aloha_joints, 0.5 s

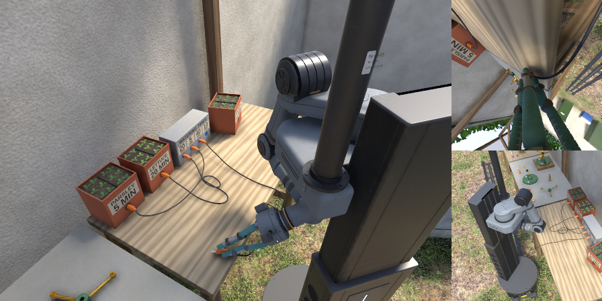R joints -49 42 153 109 -17 -122 55, 64 359 826, 10 87 -48, -4 -48 -88, 19. Torso joints 929. Base. Camera -386 442 1590, 75 -17 -63, -26 -97 -4
[-0.859, 0.725, 2.678, 1.898, -0.297, -2.132, 0.968, 0.15, 0.929, 0.000, 0.000, 0.000]

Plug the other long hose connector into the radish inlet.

[-0.548, 0.449, 2.594, 2.176, -0.225, -2.300, 0.921, 0.06, 0.930, 0.000, 0.000, 0.000]
